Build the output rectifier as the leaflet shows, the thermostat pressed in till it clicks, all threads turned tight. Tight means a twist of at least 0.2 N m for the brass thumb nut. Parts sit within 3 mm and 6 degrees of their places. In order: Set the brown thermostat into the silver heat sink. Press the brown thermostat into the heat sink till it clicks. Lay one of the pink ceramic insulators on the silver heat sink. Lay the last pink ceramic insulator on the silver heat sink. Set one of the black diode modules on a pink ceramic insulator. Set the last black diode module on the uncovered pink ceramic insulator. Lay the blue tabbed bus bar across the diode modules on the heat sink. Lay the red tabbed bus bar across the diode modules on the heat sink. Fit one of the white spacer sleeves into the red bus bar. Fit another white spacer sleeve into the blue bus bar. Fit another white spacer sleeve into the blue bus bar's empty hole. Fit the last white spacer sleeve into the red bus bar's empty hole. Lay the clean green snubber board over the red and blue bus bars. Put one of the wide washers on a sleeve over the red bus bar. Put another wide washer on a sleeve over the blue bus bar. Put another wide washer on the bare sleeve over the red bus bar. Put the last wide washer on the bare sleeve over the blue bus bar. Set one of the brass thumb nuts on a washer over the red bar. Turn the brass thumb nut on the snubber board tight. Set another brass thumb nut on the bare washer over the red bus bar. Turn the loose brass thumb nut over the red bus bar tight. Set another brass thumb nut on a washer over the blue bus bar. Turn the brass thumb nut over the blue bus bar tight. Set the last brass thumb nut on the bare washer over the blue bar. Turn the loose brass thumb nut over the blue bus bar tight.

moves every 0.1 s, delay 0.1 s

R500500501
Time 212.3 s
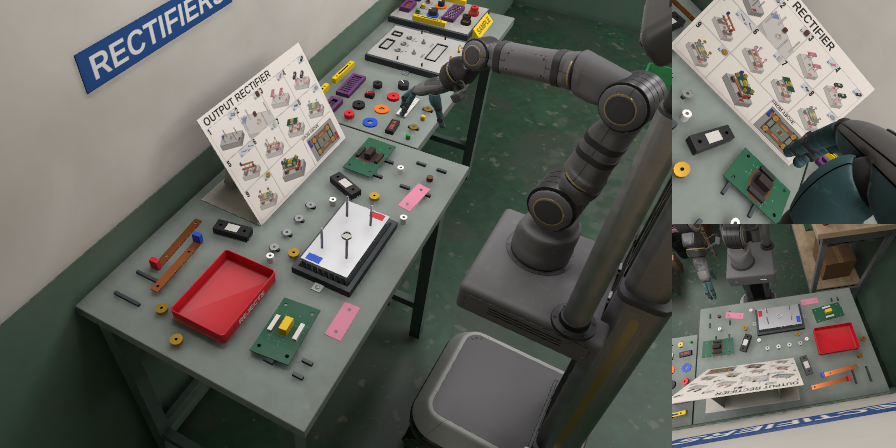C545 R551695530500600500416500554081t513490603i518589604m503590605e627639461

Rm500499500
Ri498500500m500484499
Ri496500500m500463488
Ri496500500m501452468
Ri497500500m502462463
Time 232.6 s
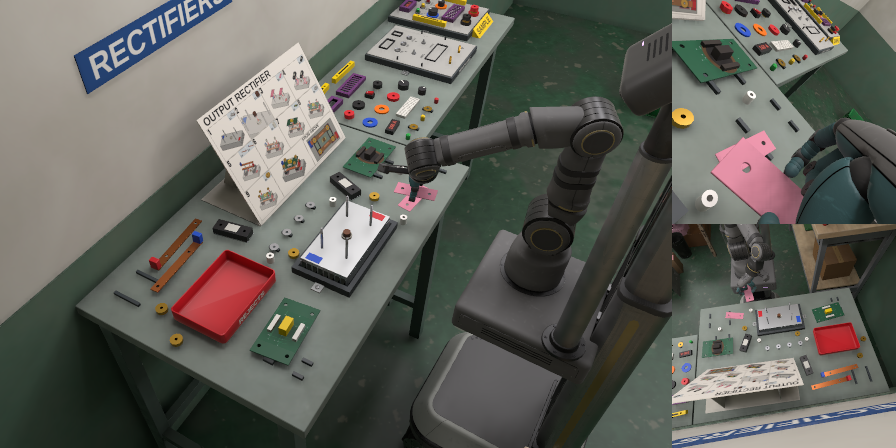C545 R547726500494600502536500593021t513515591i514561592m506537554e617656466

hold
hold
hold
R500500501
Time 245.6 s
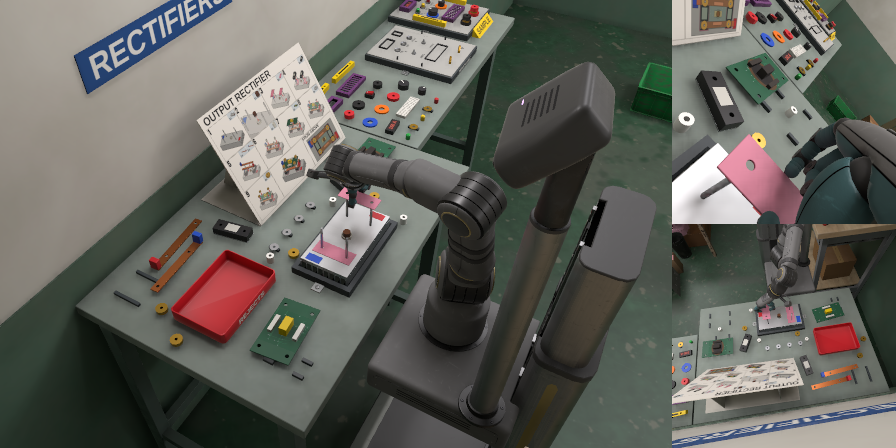C545 R514729498501600501547499588021t514516591i514561592m506537555e554659417

R500507500
R500506501
R500505501
hold
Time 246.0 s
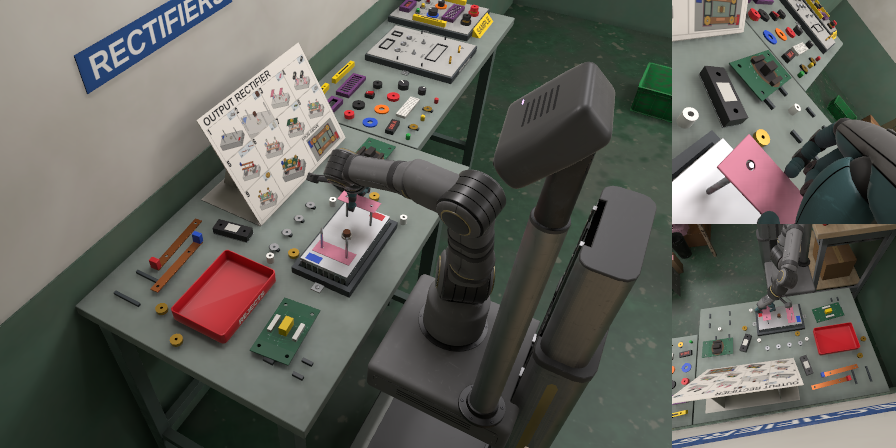C545 R514731497501600501547499588021t514516591i514561592m506537555e553659418

hold
hold
R500511501
R500523501500500499500
R500533501
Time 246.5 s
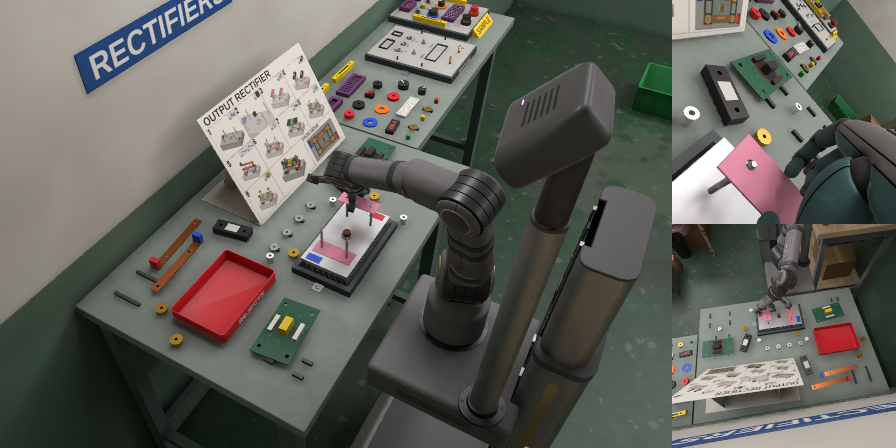C545 R514732498501600501547499588021t514516591i514561592m506537555e553659419

R500535500
R500529500
R500521500e501498521
R500511501e500499513
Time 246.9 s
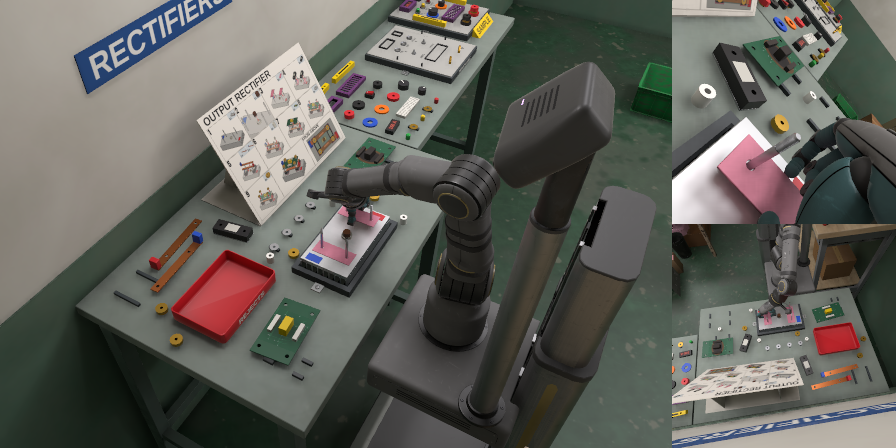C545 R514744497502600501547498588021t514516591i514561592m506537555e553657427

Re500500506
hold
hold
hold
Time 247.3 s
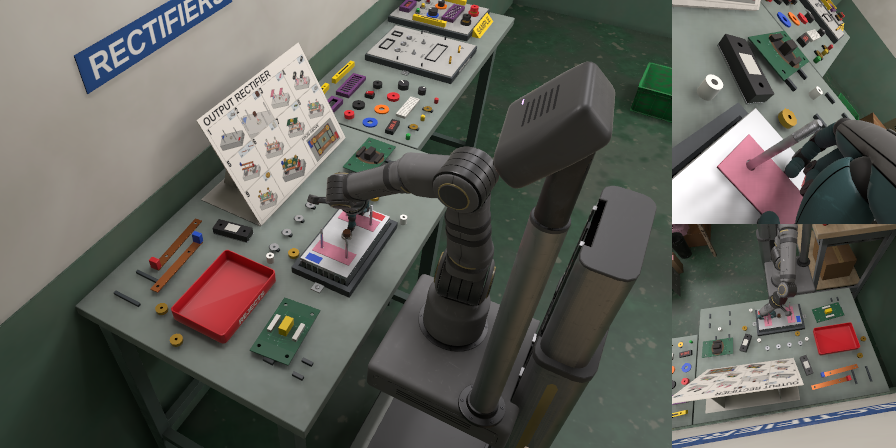C545 R514747498502600501547498588021t514516591i514561592m506537555e553657431

Rt500502499i501498499m500500499
Rt500501500i500499500m500500501
R500499501t500499500i500501500m500500501
Rt500498500i500502500m500500501
Rt500497500i500503500
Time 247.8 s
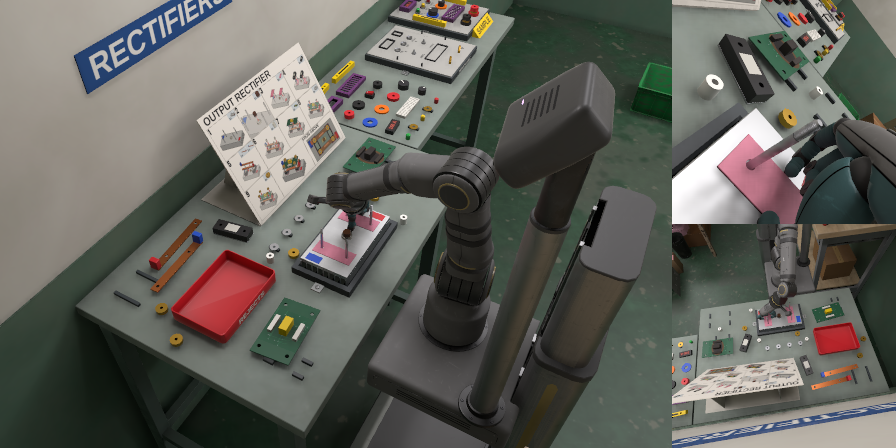C545 R514747498502600501547498588021t514516591i514561592m506537556e553657431

Rt499496500i499505500
Rt499496500i499505500m500500503
Rm500500505
Rt498499500
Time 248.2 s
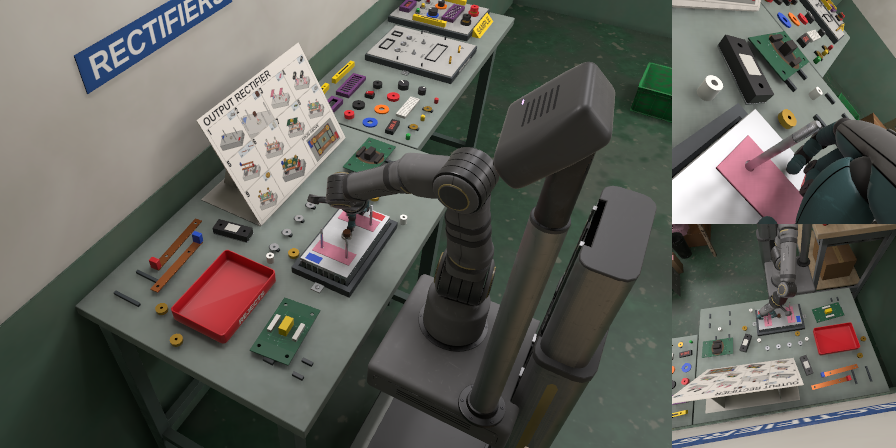C545 R514746498502600501547498588027t513512591i513566592m506537556e553657430

Rm500500504
R500489501
R499470503t500499499
R497451511500501500500t501500499
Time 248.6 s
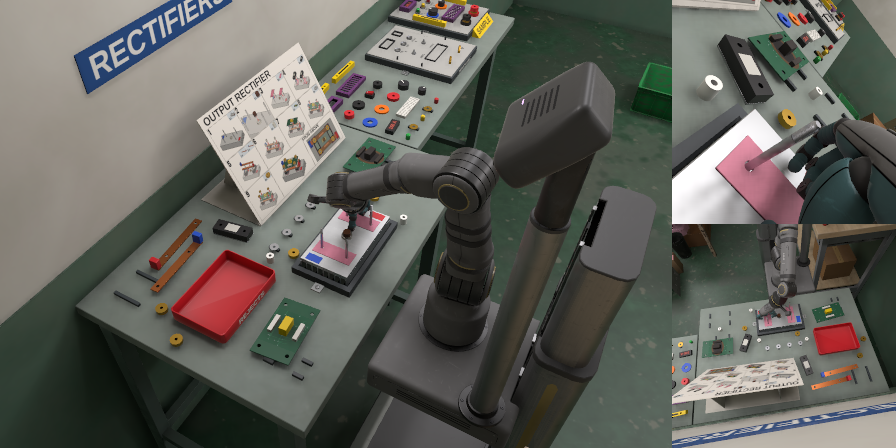C545 R514746498502600501547498588028t511511591i513568592m506537562e553657430

R495440522500502500500
R494448535499504500500t501500500
R493468543499506500500
R493485549500508501500
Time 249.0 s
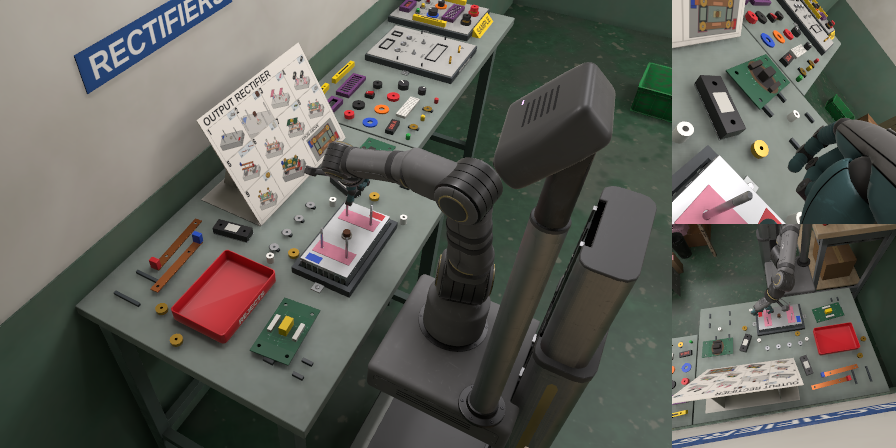C545 R513730502502600501548498588028t512511590i513568592m506537562e553657426

R492502554500511502500e521513598
R490518559501516502500
R490539559500520501500
R490553554501523500500
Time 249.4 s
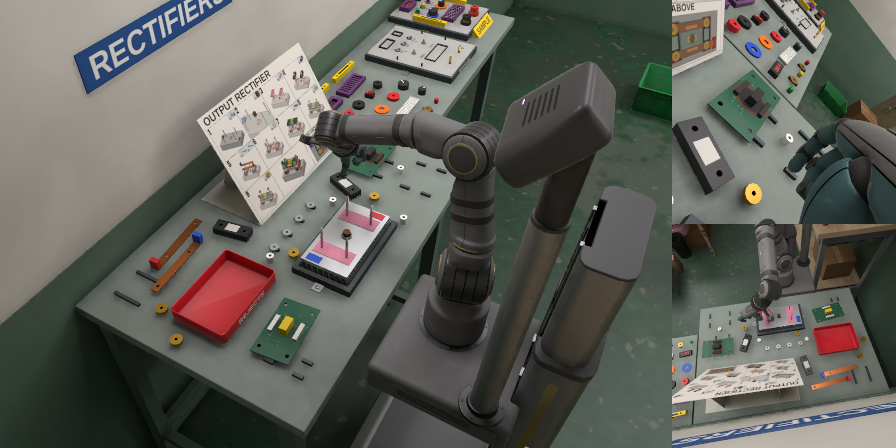C545 R510726521500600499559500581029t513511591i513568592m506537562e560660457

R492557542501521500500
R495554528501517500500e479538539
R497541515501511500500e487527524
R499523506
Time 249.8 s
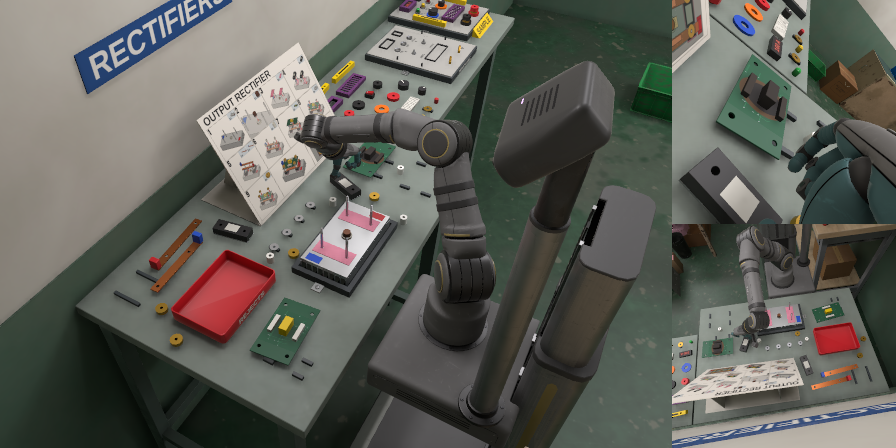C545 R507744537500600499577500564029t513511591i513568592m506537562e553675478

hold
hold
R500500500
hold
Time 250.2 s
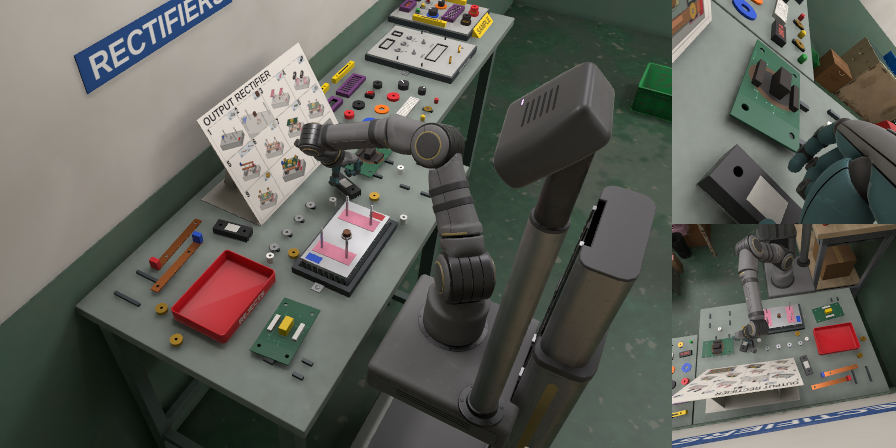C545 R507750538500600500580500560029t513511591i513568592m506537562e551679481

R500503500
R500508499
R500512498
R500515498
R500512499
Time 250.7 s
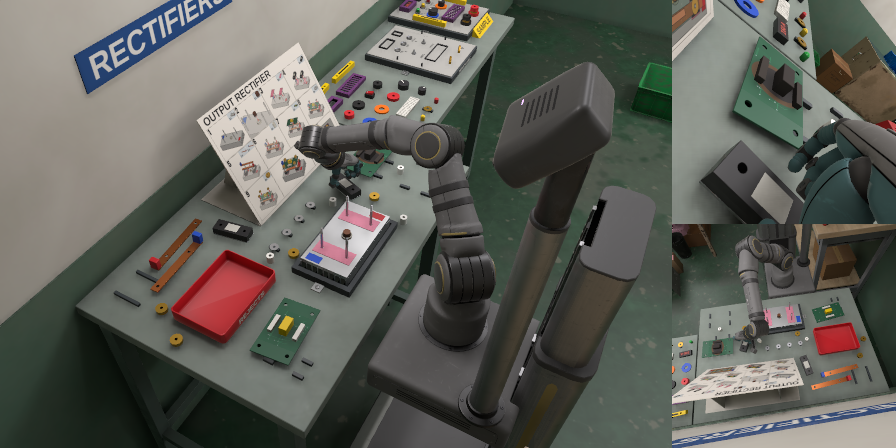C545 R507752538500600500580500560029t513511591i513568592m506537562e551679482

R500508500
hold
hold
hold
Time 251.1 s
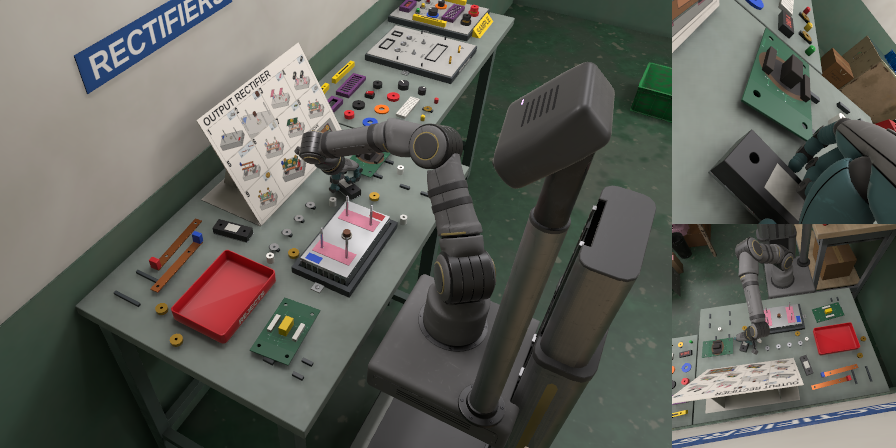C545 R507756538500600500580500560029t513511591i513568592m506537562e551680483

Rt500502500i500497500
Rt501505500i501495500
Ri501495500
Rt501504500i501495500
Ri500495500
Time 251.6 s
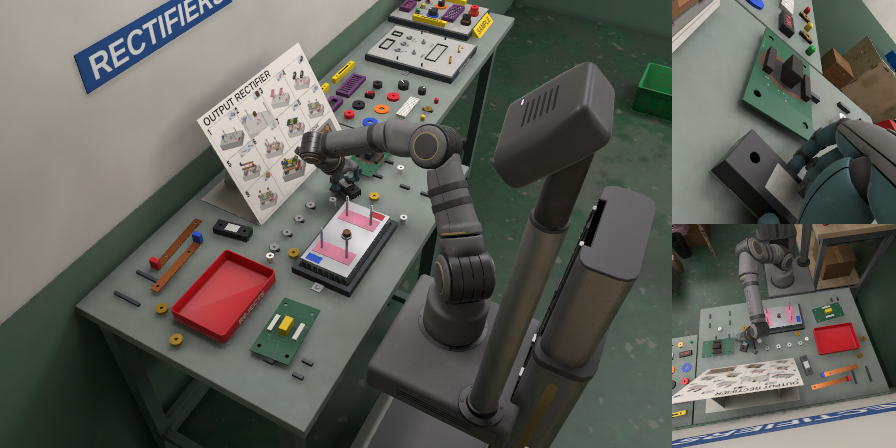C545 R507756538500600500580500560022t514515591i514563592m506537562e551680483

Rt500502500i500495500
Rt499497500i500499500
Rt500500499i501497499
Rt500504499i501495498m500500497
Rt500507499i501493497
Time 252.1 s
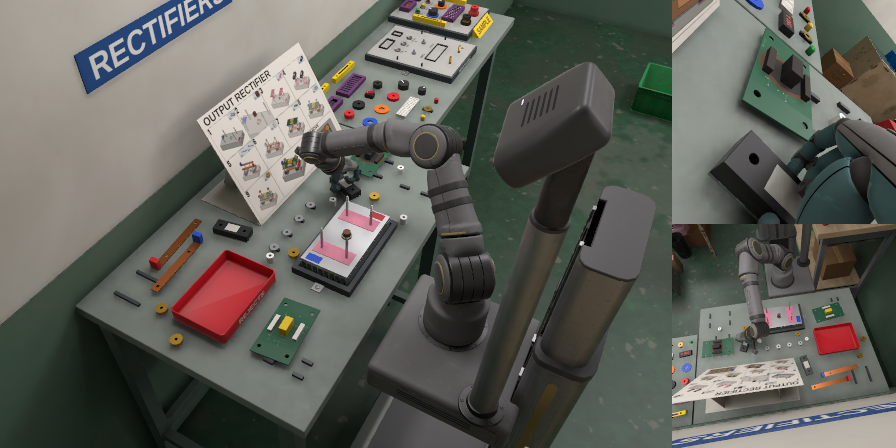C545 R507756538500600500580500560021t513515591i514560592m506537562e551680483

R500496500
R500480498t500508498i501491497m500500497
R501461495500499500500t501508498
R504445485m500500497e513474478
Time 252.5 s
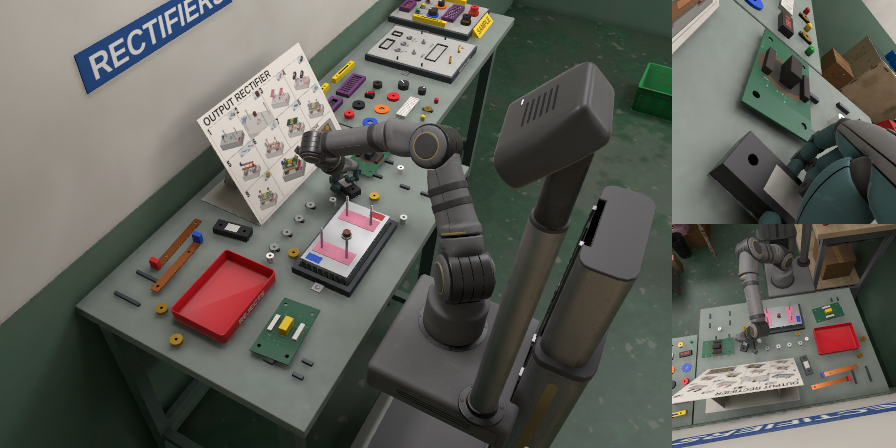C545 R507754538500600500580500560019t513516591i514559591m506537559e551679482

R508439473500497500500m500500497e517467468
R511442459500494500500e521461455
R513450449500490500500e520459440
R513464446500487500500m500500498e516463429
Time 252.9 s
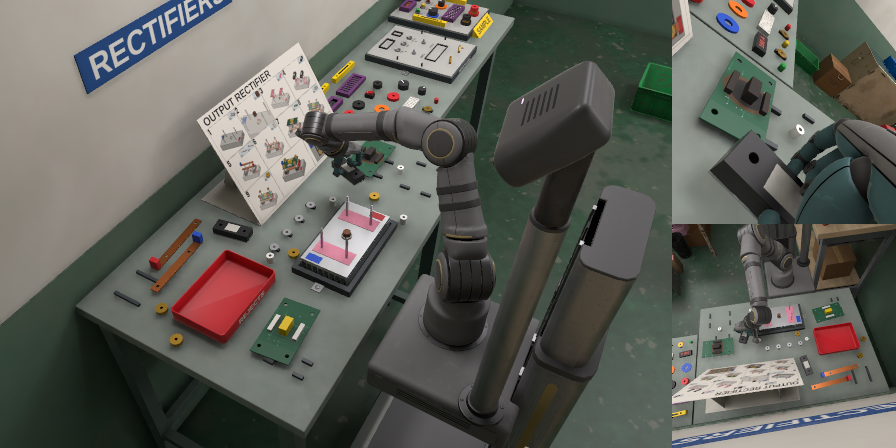C545 R509737532500600500579500562018t514517591i514559592m506537556e556669472

R513476448500485499500
R513487452499483499500
R512496454499480498500e477493390
R511503458499479499500e480506399
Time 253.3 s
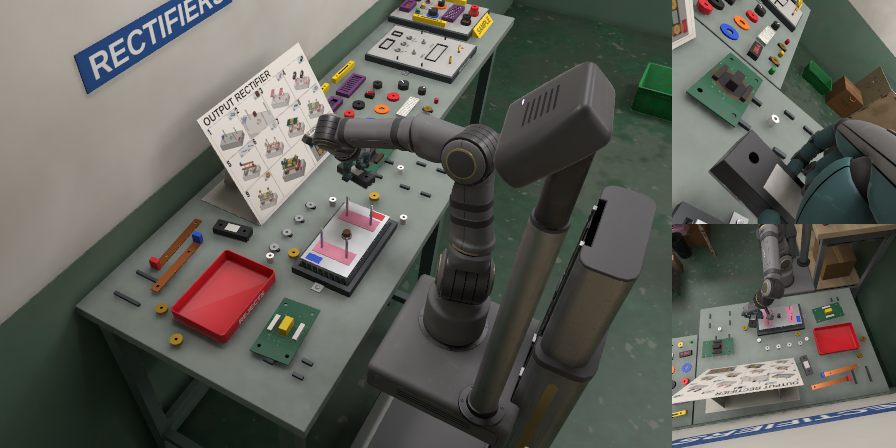C545 R513725512499600500566500575018t514517591i514559592m506537554e558657444

R507503471500484500500
R505500485500491501500
hold
hold
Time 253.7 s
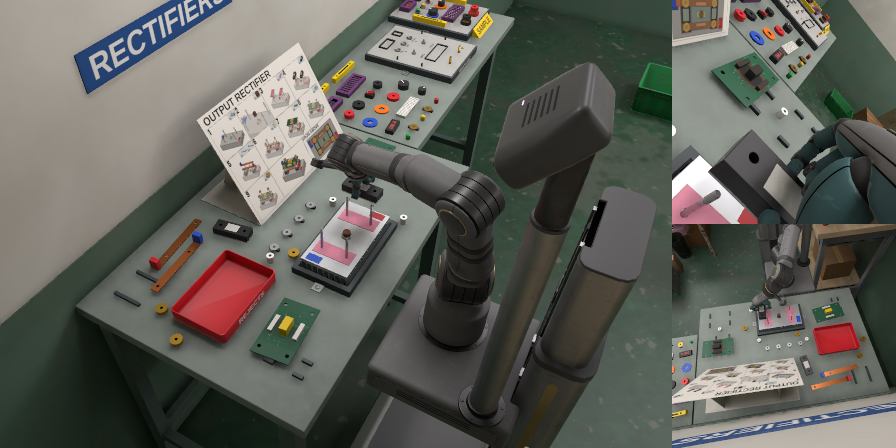C545 R516726501500600500550500587018t514517591i514559592m506537553e553659417

hold
R496500494
R492500489
R492502489
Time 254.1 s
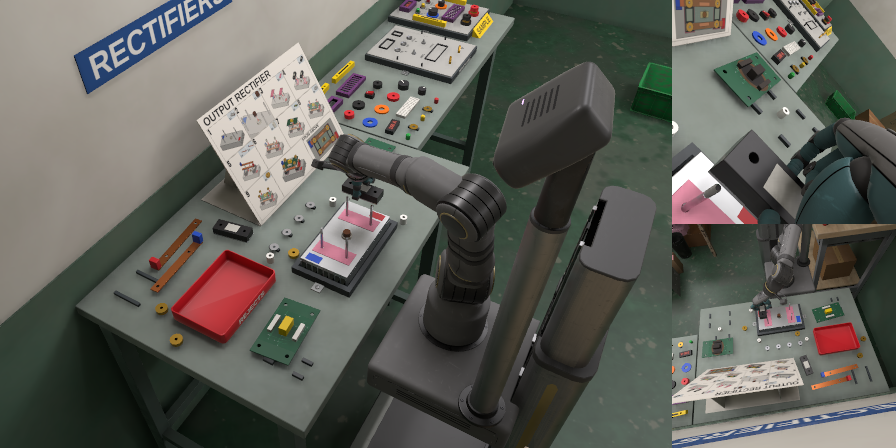C545 R516726499500600500549500587018t514517591i514559592m506537553e553659416

R496504494
R499506499
R500507501
R500506501
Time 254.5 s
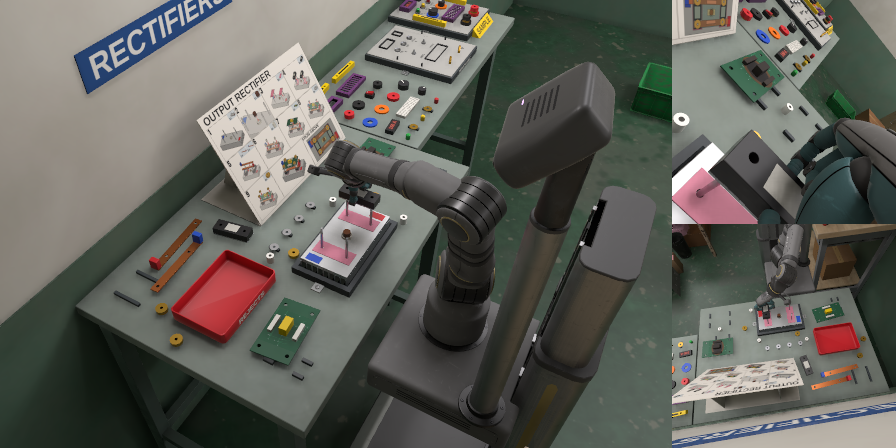C545 R514727497500600500549500587018t514517591i514559592m506537553e553660415

R500505501
R500503501
hold
Rt499507497m500501499
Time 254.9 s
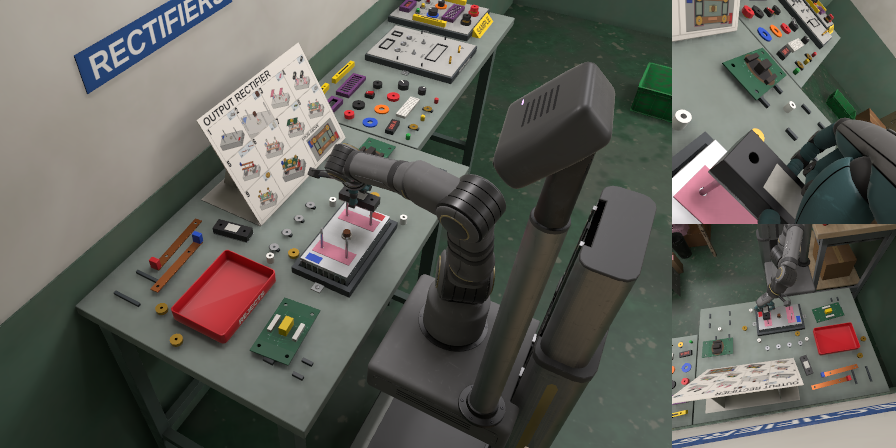C545 R514729497500600500549500587018t514517591i514559592m506537553e553659416

hold
hold
R500511500500499500500
R500523500
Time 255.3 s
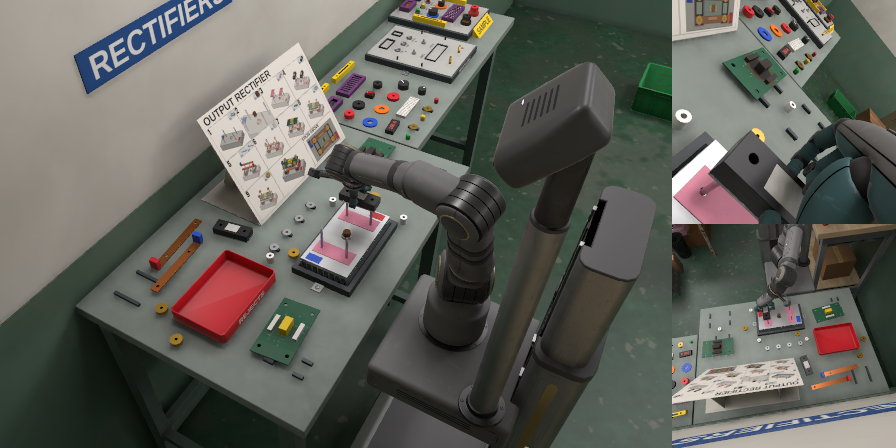C545 R514729497500600500549500587019t513517591i514559592m506538553e553659416

R500533500
R500534500
R500528500
R499519500
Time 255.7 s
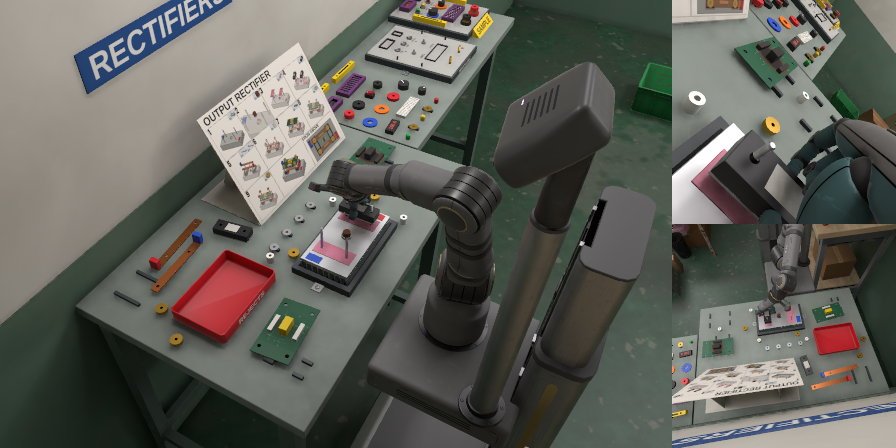C545 R514738497500600500549500587019t513517591i514559592m506538553e552659420

R499510500
hold
hold
hold
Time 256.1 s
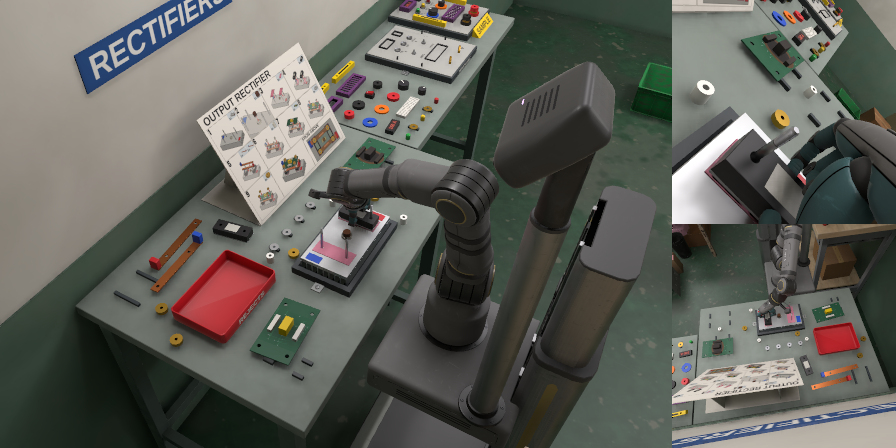C545 R514743497500600500549500587019t514518591i514559592m506538553e552658424

hold
R500500501t500503499i501495499
Rt499500500i500499500
Rt500499500i500501500
Rt500498500i500502500
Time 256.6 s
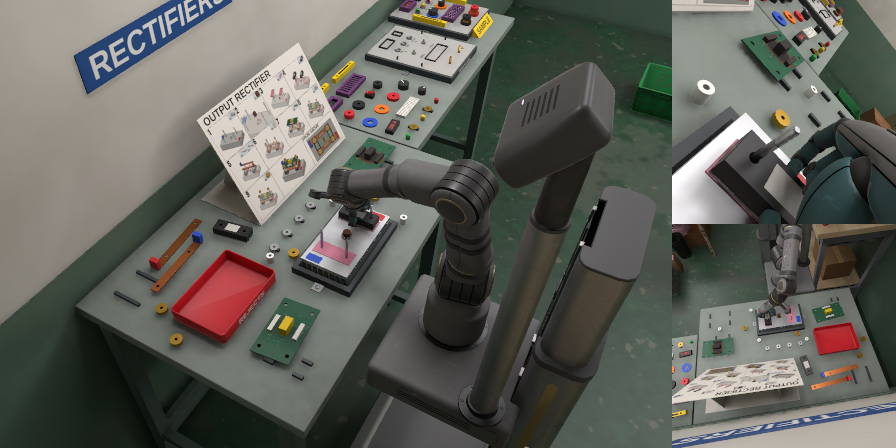C545 R514744497500600500549500587019t514517591i514560593m506538553e552658424

Rt500497500i500502500
Rt500497500i500503500
Rt498494500i499507499m500499504
Rt498496500i499506499m500498506
Rt499498499m500499507
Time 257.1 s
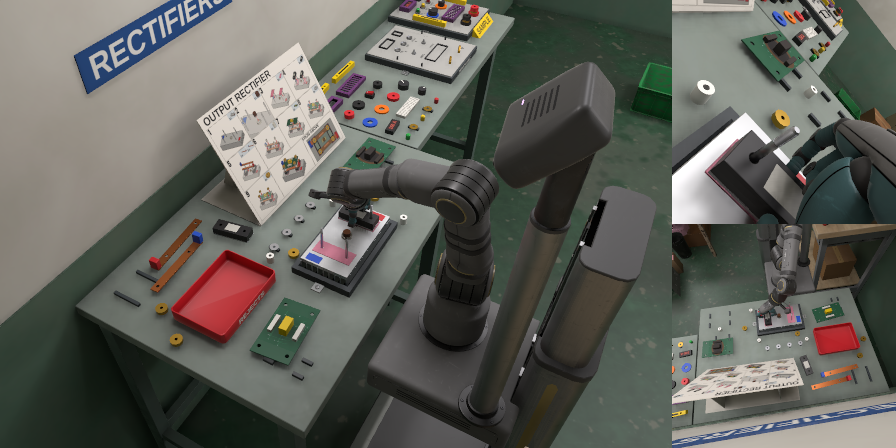C545 R514743497500600500549500587025t513513591i514564592m506538553e552658424

Rt501500499m500500505
R501491500m500500504
R502475500
R503457493500499500500i500499500
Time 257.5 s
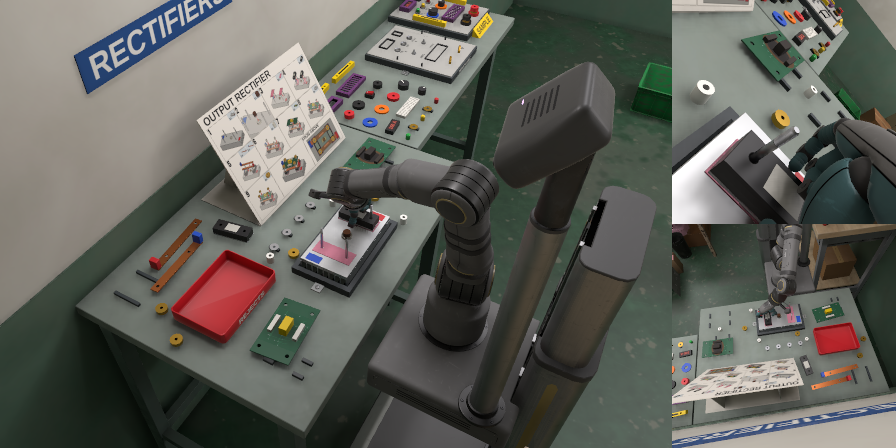C545 R514743497500600500549500587029t513511590i513568592m506536560e552658423

R505445481500497500500
R493445473500495500500
R468454473500494500500
R449469481500494500500
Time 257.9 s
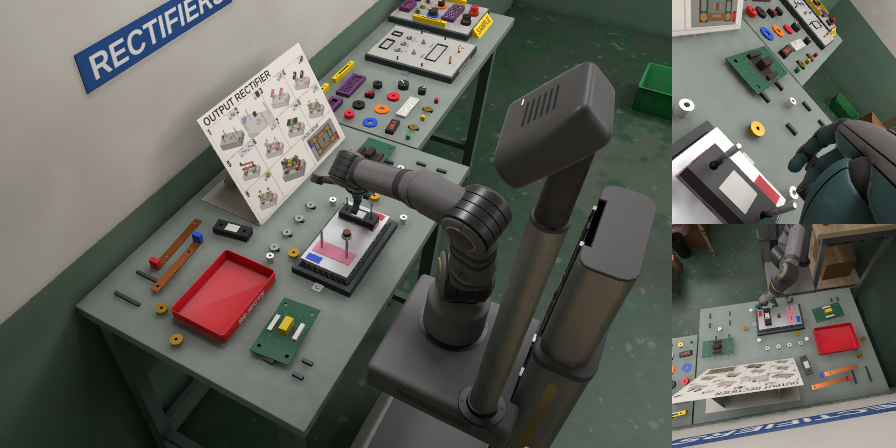C545 R515727492500600501546500589028t513511590i513567592m506536562e556661410

R445484490
R450494496499496500500
R454498499499497500500e486492543
R456498500500497501500e478499527
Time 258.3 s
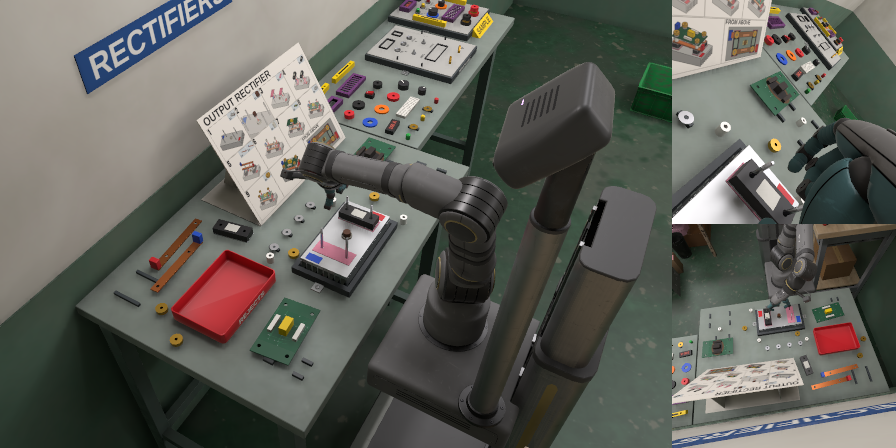C545 R500719487500600501542499591028t513511590i513567592m506536562e553659417

R458499501500498501500e466508504
R458502501500497501500
R457505503
R448507506500497500500
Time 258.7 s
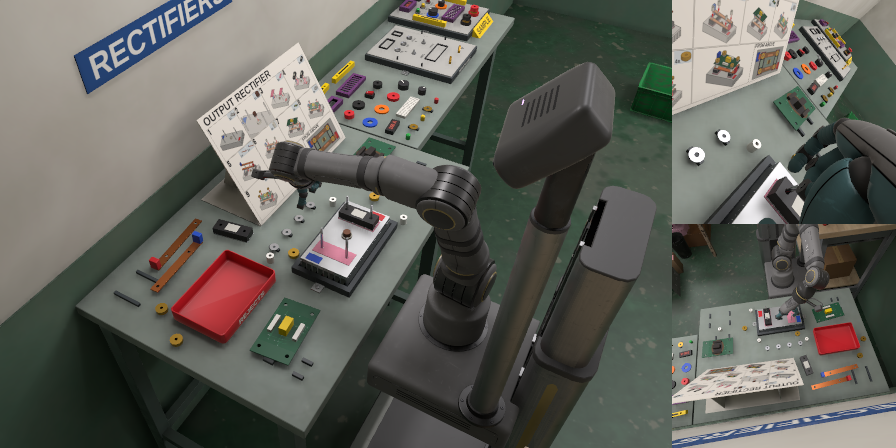C545 R484718487500600501538499592028t513511590i513567592m506536562e543660422

R435510509
R426515513500498500500
R423519517499498501500
R433520519
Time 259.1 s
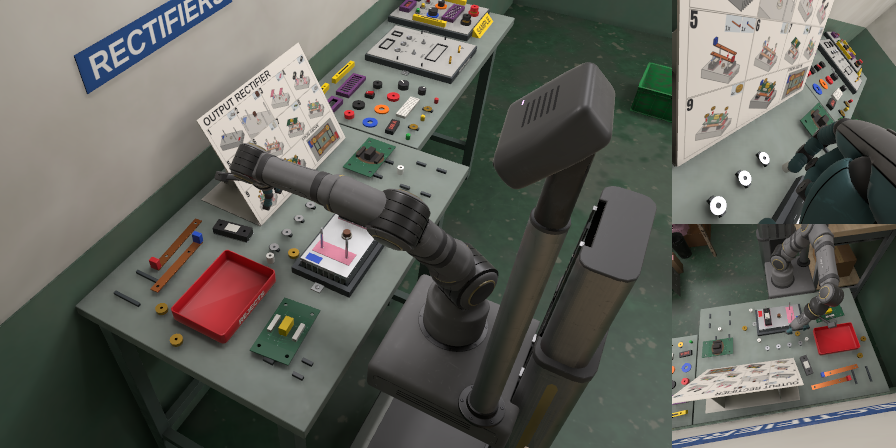C545 R463721489500600501536499593028t513511590i513567592m506536562e522672422

R445519520e456555541
R455519519500499501500
R469524514
R483532509
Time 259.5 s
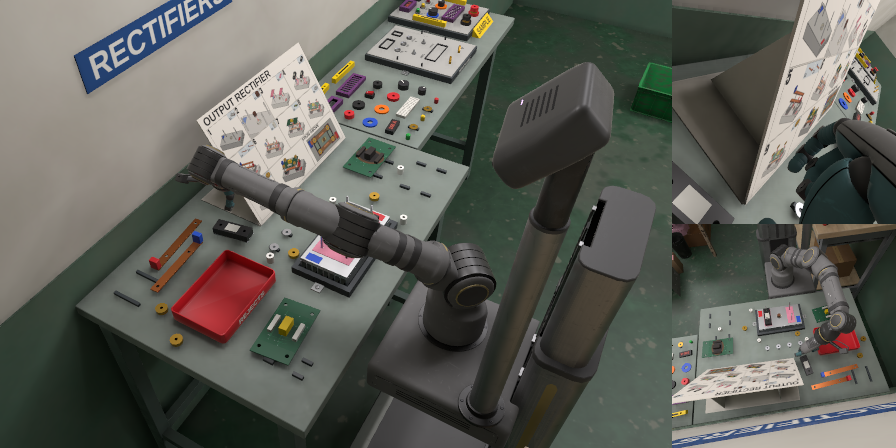C545 R442728496500600500535500594028t513511590i513567592m506536562e505691436

R494536504
R498538501
R500538501
R500537500500500500500
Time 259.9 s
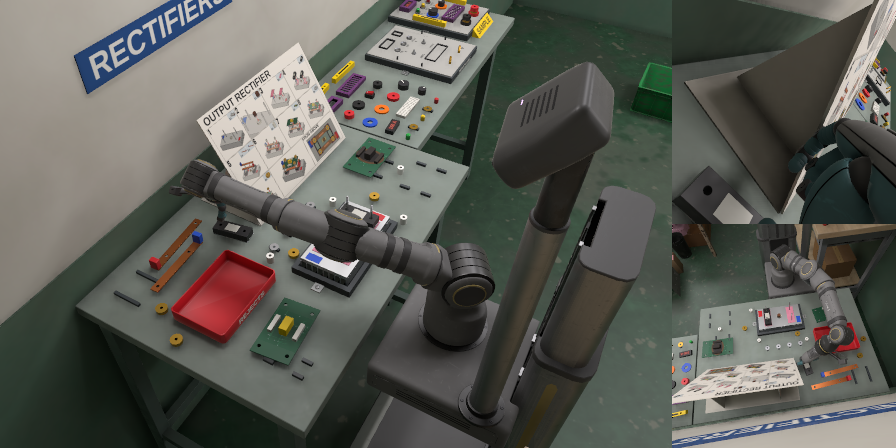C545 R438740498500600500535500594028t513511590i513567592m506536562e502699439

R500527501
R500515500
hold
hold
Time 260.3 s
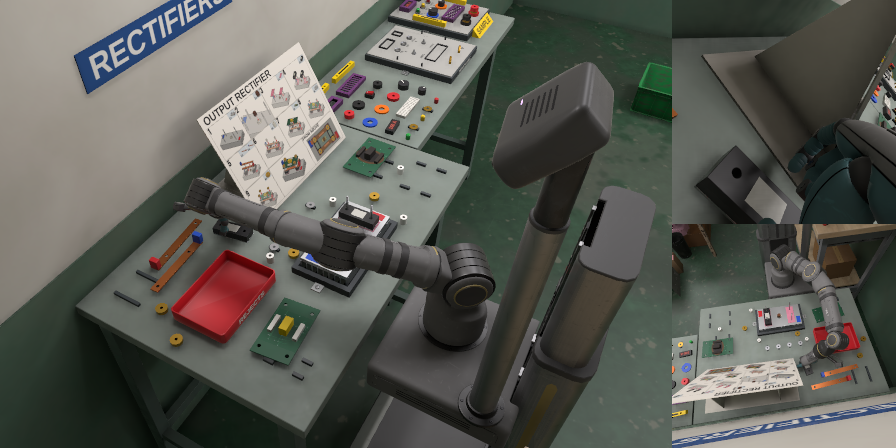C545 R438750498500600500535500594028t513511590i513567592m506536562e501702436

R501499501
hold
R501503500
R502508499
R502513499
R501514500
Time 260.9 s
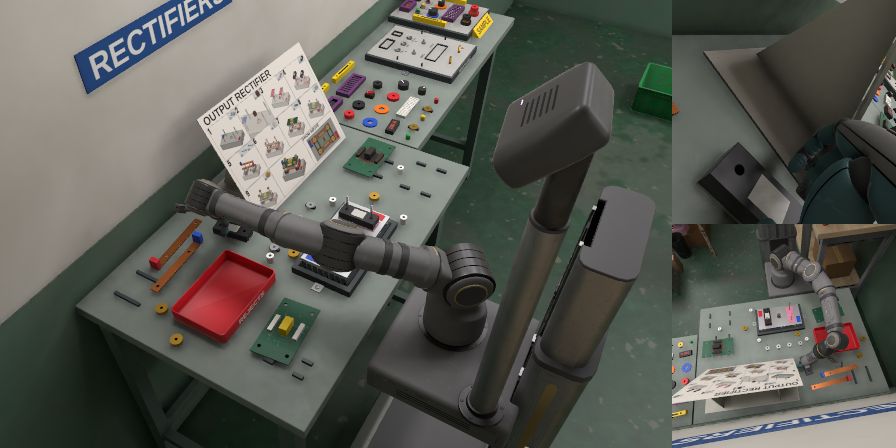C545 R438751498500600500535500594028t513511590i513567592m506536562e501702435

R501511500
hold
R500501500
hold
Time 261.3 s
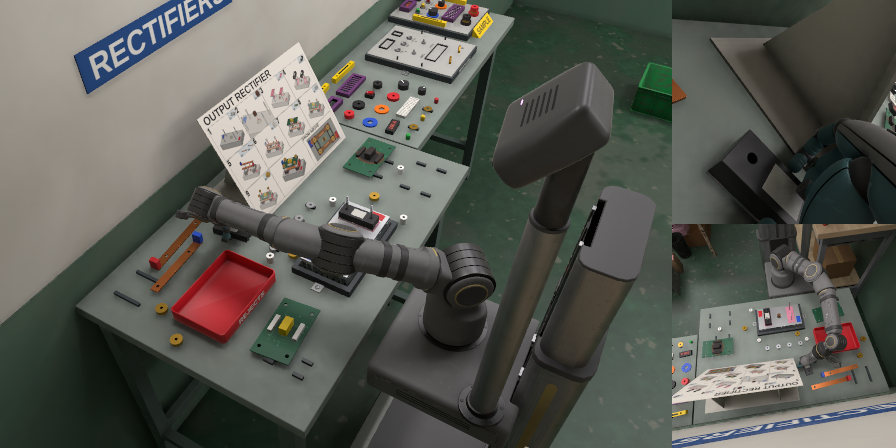C545 R438755497500600500535500594028t513511590i513567592m506536562e501703434

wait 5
R501499500
hold
hold
hold
Rt500501500i500498500
Rt500505500i500495500
hold
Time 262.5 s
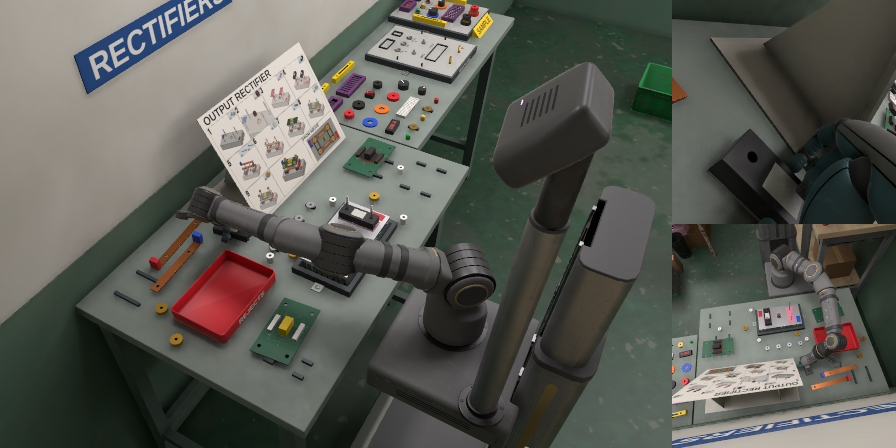C545 R438755497500600500535500594028t513511590i513567592m506536562e501703434

Ri501495500
Rt501503500i501495500
Ri501495500
Rt500497500i500497500
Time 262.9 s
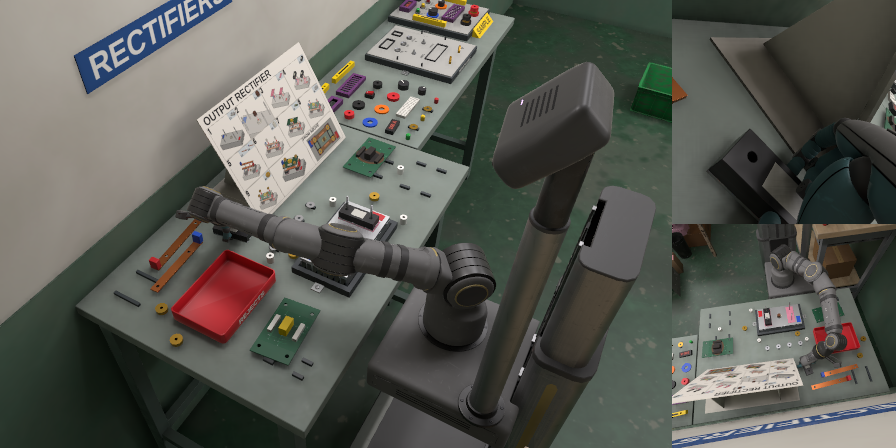C545 R438755497500600500535500594020t513516590i514561592m506536562e501703434

Rt499499500i500498499
Rt500503499i501495498m500500498
Rt500508498i501494497m500500497
R500498501
R500485501t501508498i501492497m500500497
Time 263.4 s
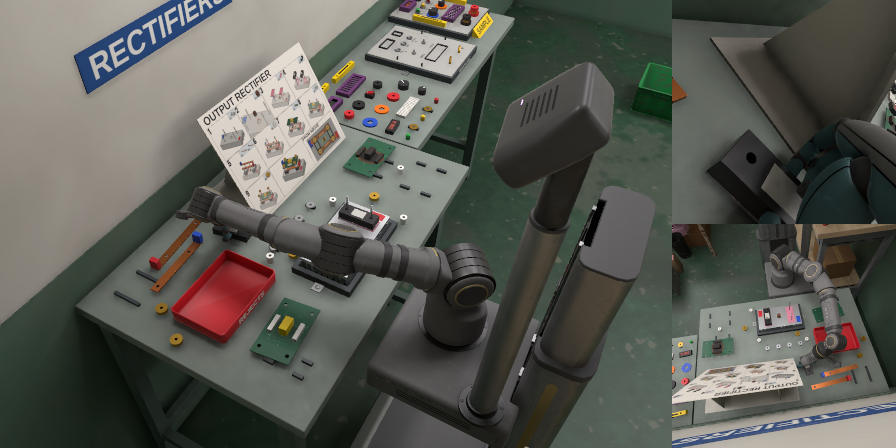C545 R438755497500600500535500594019t513516590i514559591m506536560e501703434

R501467501m500500497
R503448500499500499500
R507438498498500497500t500507498m500500497
R521436493497502493500
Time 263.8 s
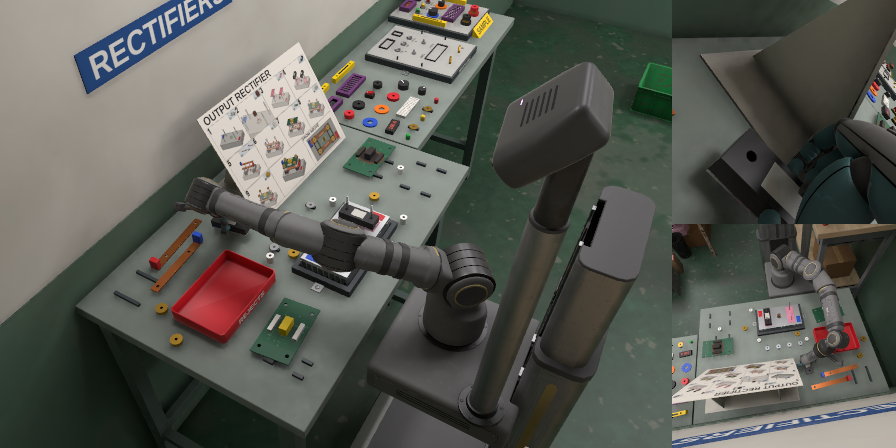C545 R438747497500600500535500594018t514517591i514559591m506536557e501700435

R538439485495503489500e514468494
R556451477494505486500i502491497m500501498e522457473
R568464471493505486500e531452459
R576478468496506490500e544449448
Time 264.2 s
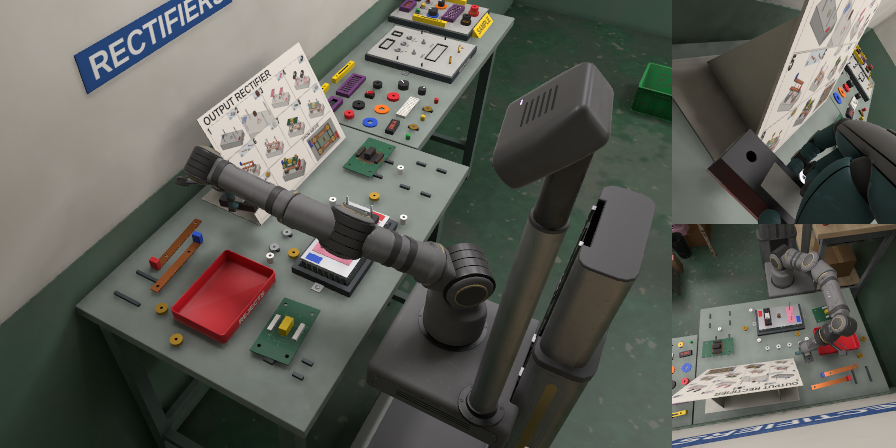C545 R446728494508600496537501593018t514517591i514559592m506536555e506690434

R580487467499506496500e557449448
R577496469502506501500e567452456
R570502473503505505500e574456471
R563507476504504508500
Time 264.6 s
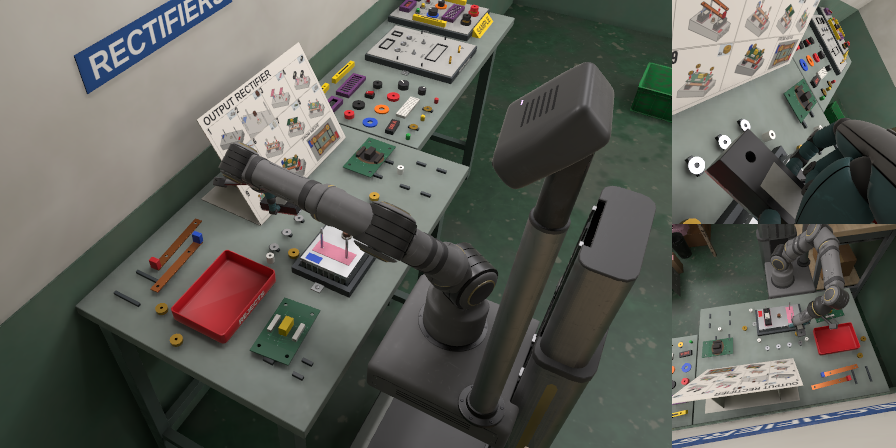C545 R475720481516598492544500590018t514517591i515559592m506537553e523673417

R558512477505504510500e571476480
R554517478506504510500e562492470
R539514484505503508500
R522508492503502505500
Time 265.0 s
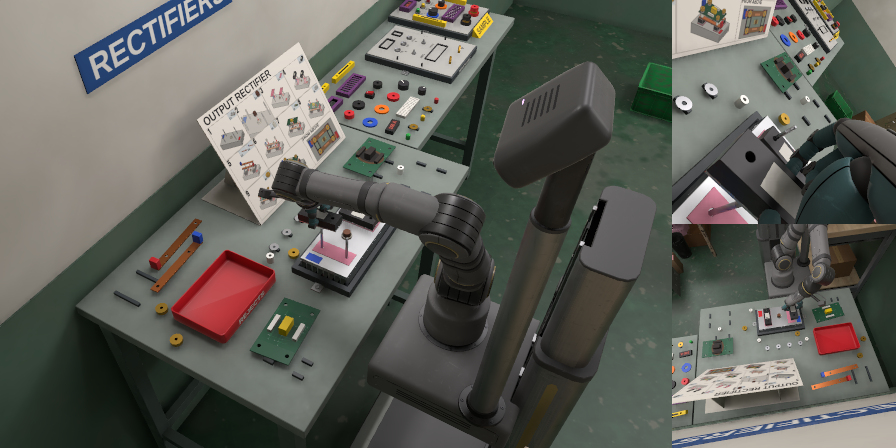C545 R495723473504600497548500588018t514517591i515559592m506537553e548663409

hold
hold
hold
hold
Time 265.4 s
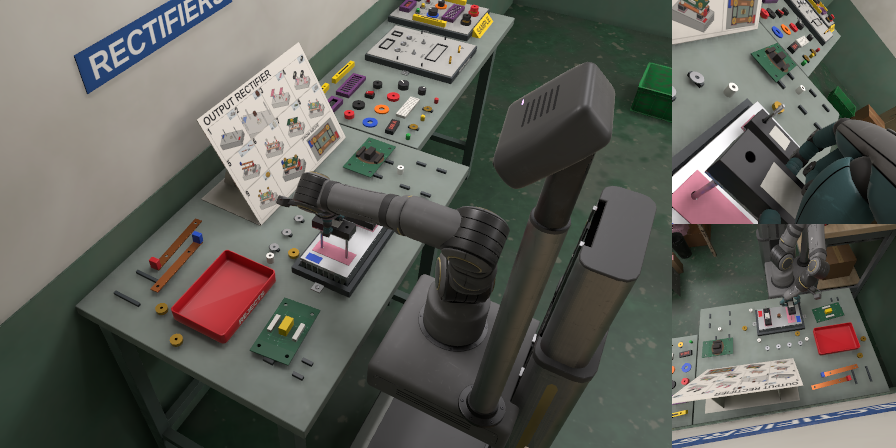C545 R500725471500600500550500587018t514517591i515559592m506537553e553664404

hold
hold
R500501501
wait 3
R499501500
R499503499500501500500
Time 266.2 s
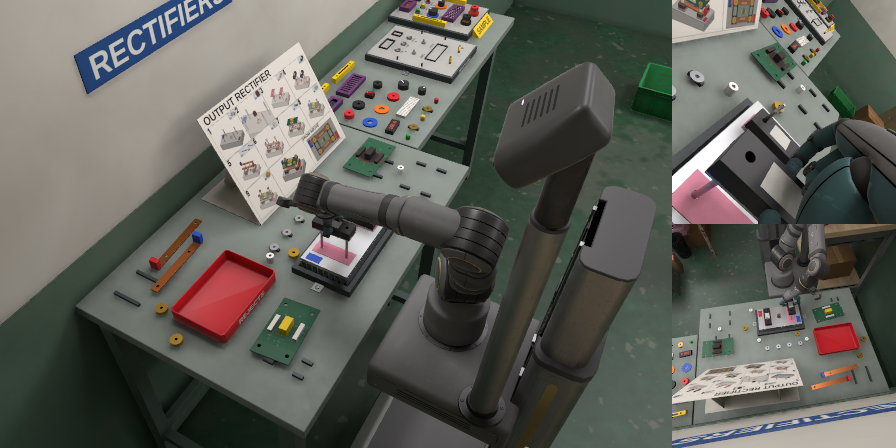C545 R500726471500600500550500587018t514517591i515559592m506537553e553664404

R499505499
R500505500
R500505501
R500506501
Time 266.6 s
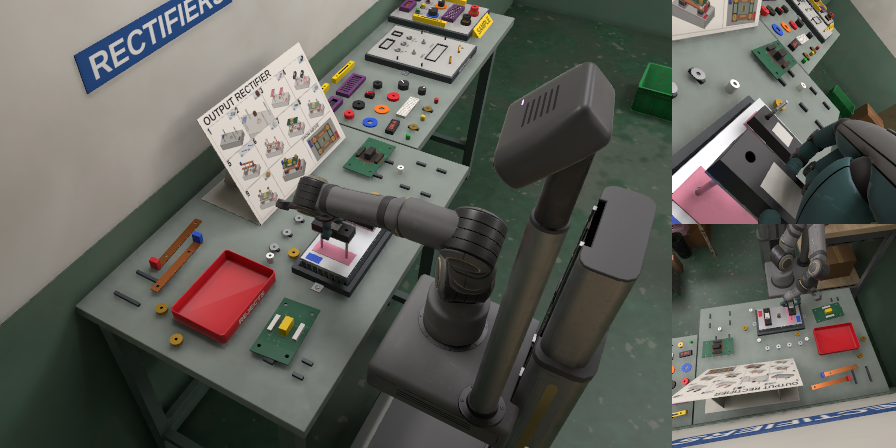C545 R500727471500600500550500586018t514517591i515559592m506537553e553664404

hold
hold
hold
hold
